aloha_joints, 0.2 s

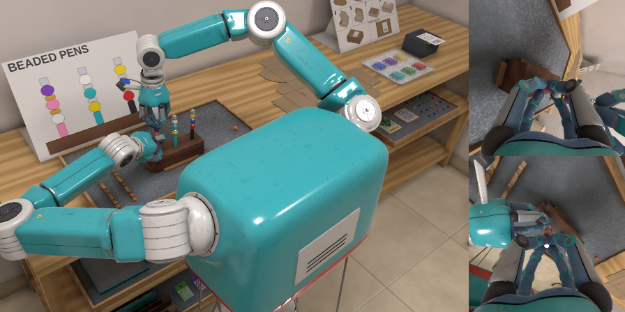R joints 129 19 -109 70 136 -73 156, 466 36 179, 0 -1 -100, -7 -100 1, 7, tips 0 -10 122, 10 0 123, 0 11 122, -10 0 123. L joints 62 55 -62 122 -126 37 72, 467 41 103, 40 -75 -53, 81 2 59, 11, tips 0 9 123, 9 0 123, 0 -15 123, -17 0 123. Torso joints 338. Base. Camera -418 564 930, 56 -52 -65, -65 -76 6
[1.090, 0.960, -1.080, 2.128, -2.196, 0.639, 1.261, 0.09, 0.000, 0.009, 0.123, 0.009, 0.000, 0.123, 0.000, -0.015, 0.123, -0.017, 0.000, 0.123, 2.249, 0.329, -1.903, 1.230, 2.381, -1.269, 2.720, 0.06, 0.000, -0.010, 0.122, 0.010, 0.000, 0.123, 0.000, 0.011, 0.122, -0.010, 0.000, 0.123, 0.338, 0.000, 0.000, 0.000]

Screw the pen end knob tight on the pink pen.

[1.087, 0.961, -1.079, 2.129, -2.199, 0.638, 1.261, 0.00, 0.001, 0.003, 0.120, 0.002, -0.001, 0.119, 0.003, -0.004, 0.117, -0.009, -0.004, 0.119, 2.250, 0.331, -1.902, 1.231, 2.383, -1.271, 2.722, 0.00, 0.000, -0.003, 0.118, -0.001, 0.000, 0.116, 0.000, 0.000, 0.116, 0.002, 0.000, 0.116, 0.338, 0.000, 0.000, 0.000]
